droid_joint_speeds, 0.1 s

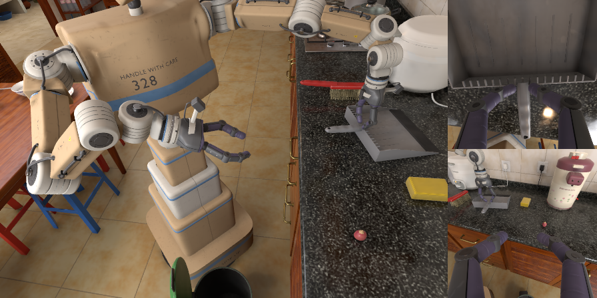R joints 62 21 -39 107 -66 -24 173, 484 9 1134, 45 78 -42, 87 -50 0, 46, tips 0 -31 146, 0 31 147. L joints 100 22 143 32 60 51 -6, 501 498 943, 0 0 -100, 86 -52 0, 19, tips 0 17 144, 0 -18 145. Torso joints 533. Camera 852 -250 1557, -63 36 -69, 57 81 -10

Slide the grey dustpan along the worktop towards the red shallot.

[-0.01, 0.00, 0.00, 0.02, 0.00, 0.00, 0.01, 0.63, 0.000, 0.000, 0.000, 0.000, 0.000, 0.000, 0.15, -0.28, -0.50, 0.47, 0.24, -0.46, 0.16, 0.66, 0.000, 0.041, 0.002, 0.000, -0.038, 0.002, 0.001]
